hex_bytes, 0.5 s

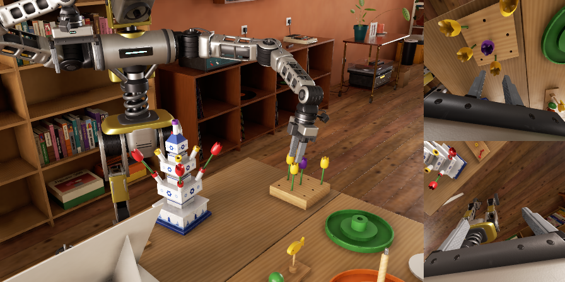R -420 269 1215, 0 100 0, -94 0 -33, 110. L 258 579 1179, -18 98 -4, 25 1 -97, 36. Base. Camera 1505, -1 40 92, 100 3 0

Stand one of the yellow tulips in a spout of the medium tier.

8008008008008008000008467F69D67FB7F37F4ABF800800800
